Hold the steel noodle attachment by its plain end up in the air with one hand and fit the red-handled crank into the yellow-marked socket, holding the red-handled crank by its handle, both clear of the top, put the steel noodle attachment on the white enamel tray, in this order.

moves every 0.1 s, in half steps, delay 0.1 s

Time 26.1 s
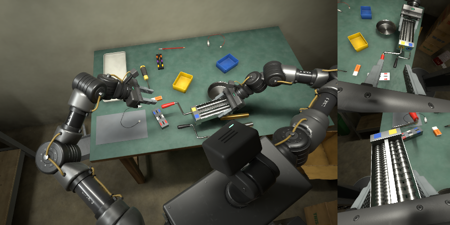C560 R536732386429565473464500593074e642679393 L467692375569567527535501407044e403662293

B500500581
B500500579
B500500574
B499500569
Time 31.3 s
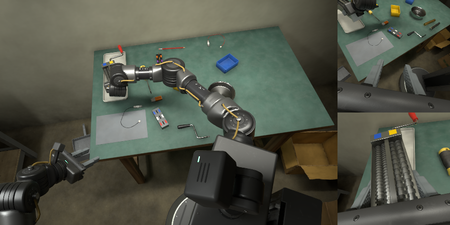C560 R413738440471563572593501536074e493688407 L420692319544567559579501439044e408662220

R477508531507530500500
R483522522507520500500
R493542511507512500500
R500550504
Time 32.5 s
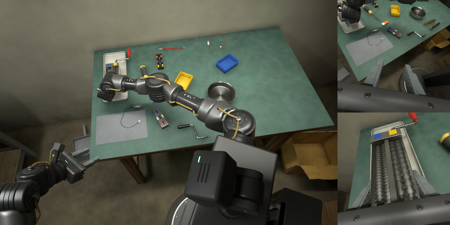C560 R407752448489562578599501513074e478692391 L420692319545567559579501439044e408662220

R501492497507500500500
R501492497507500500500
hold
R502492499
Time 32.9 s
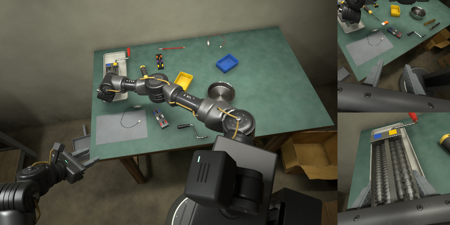C560 R407752448490560579599500513074e478693391 L420692319545567559579501439044e408662220

hold
hold
R502490499
hold
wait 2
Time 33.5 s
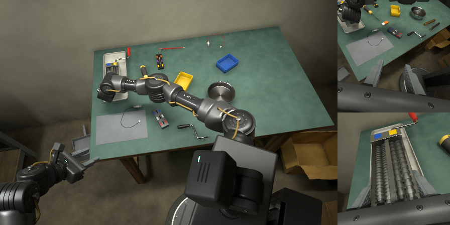C560 R407752448490560579599500513074e478693391 L420692319545567559579501439044e408662220

R501498497
R499504498504500500500
R499512498
R499516498502498499500
R499518498
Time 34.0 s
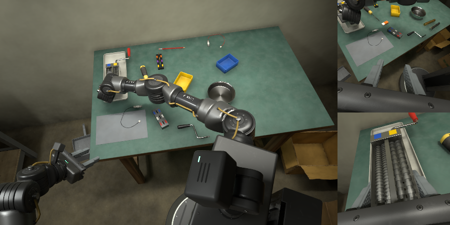C560 R407754448490560579599499513074e478694390 L420692319545567559579501439044e408662220

R499514498
R501506497
R502500496
R503500498
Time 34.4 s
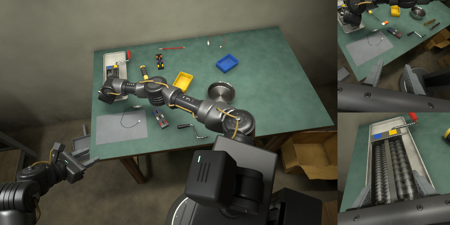C560 R407758448489561578599500514074e477695389 L420692319544567559579501439044e408662220

R502500499
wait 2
R501496497504500500500
hold
R500496500
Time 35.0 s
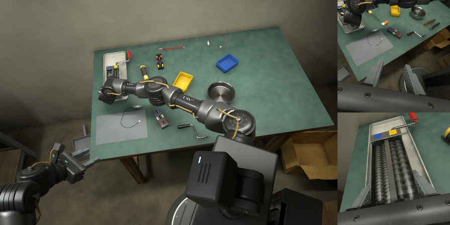C560 R407758447489561578599500514074e478695389 L420692319544567559579501439044e408662220

hold
R501500502500500500516
hold
R500500500
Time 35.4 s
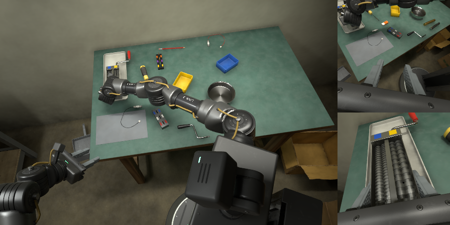C560 R407758448489562578599500514074e478695389 L420692319544567559579501439044e408662220

hold
hold
hold
R502496499
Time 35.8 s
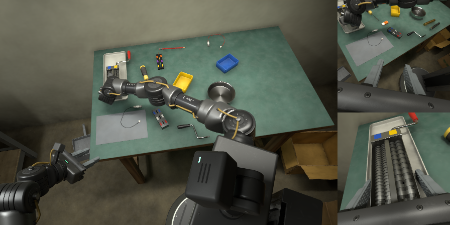C560 R407758448489561578599500514090e478695389 L420692319544567559579501439044e408662220

R501490497
R500476493
R501456486
R504436479
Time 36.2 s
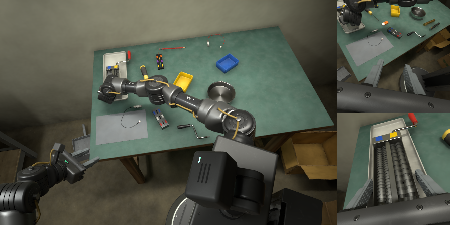C560 R407755447489561578599500514090e478694390 L420692319544567559579501439044e408662220

R505424474
R506414468
R506410464
R504418465
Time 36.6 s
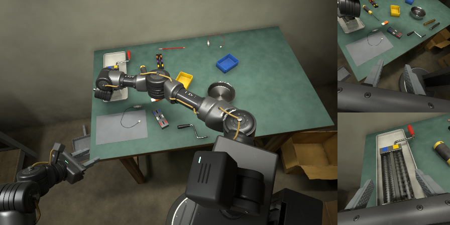C560 R408737440489561578599500514090e479686393 L421692319545567559579501439044e408662220

R501442474e488484488
R497466480e495522491
R502480492e506548494
R506490499e507540500
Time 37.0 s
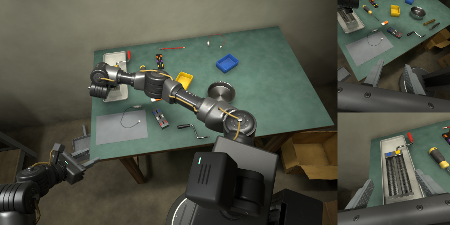C560 R408727436489561578599500514090e478688392 L420692319544567559579501439044e408662220

hold
hold
hold
hold
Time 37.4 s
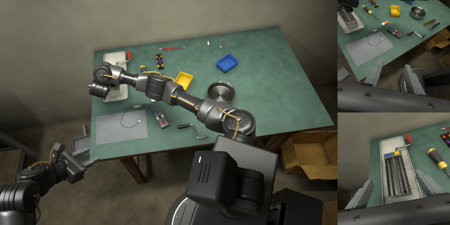C560 R409727436489561578599500514090e478691392 L421692319544567559579501439044e408662220

hold
R501502502
R499504503
hold
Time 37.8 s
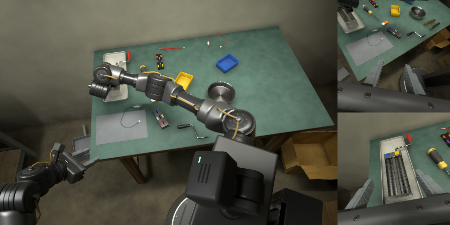C560 R409727436489561578599500514090e478691392 L420692319544567559579501439044e408662220

R500502500
hold
hold
hold
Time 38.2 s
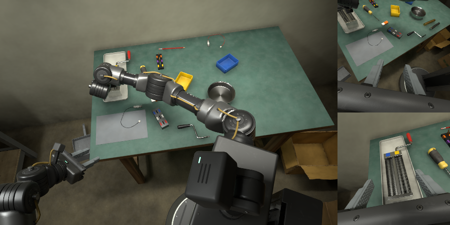C560 R408728436489561578599500514090e479691392 L420692319544567559579501439044e408662220

hold
hold
hold
hold
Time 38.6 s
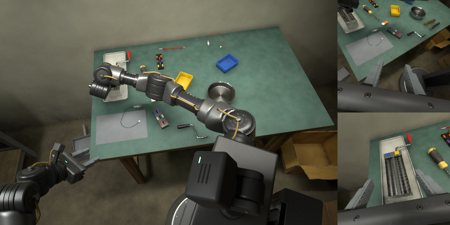C560 R408728436489561578599500514090e479691392 L420692319544567559579501439044e408662220

done
